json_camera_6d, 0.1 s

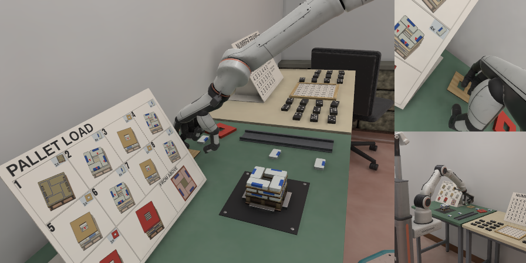R -2 60 937, 10 91 41, -90 -10 43, 29, tips 23 31 158, 23 101 157, 9 62 105, -14 57 94, -31 56 85. Base. Camera 483, -9 -90 -42
{"arm": {"position": [-0.002, 0.060, 0.937], "rotation": [-0.434, 0.411, -0.802, -0.896, -0.100, 0.433], "gripper": 0.029, "thumb": [0.023, 0.031, 0.158], "index": [0.023, 0.101, 0.157], "middle": [0.009, 0.062, 0.105], "ring": [-0.014, 0.057, 0.094], "little": [-0.031, 0.056, 0.085]}, "base": [0.000, 0.000, 0.000]}

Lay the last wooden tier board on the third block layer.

{"arm": {"position": [-0.017, 0.063, 0.960], "rotation": [-0.437, 0.412, -0.799, -0.896, -0.119, 0.429], "gripper": 0.026, "thumb": [0.023, 0.033, 0.154], "index": [0.023, 0.099, 0.156], "middle": [0.009, 0.062, 0.105], "ring": [-0.014, 0.057, 0.093], "little": [-0.030, 0.056, 0.085]}, "base": [0.000, 0.000, 0.000]}
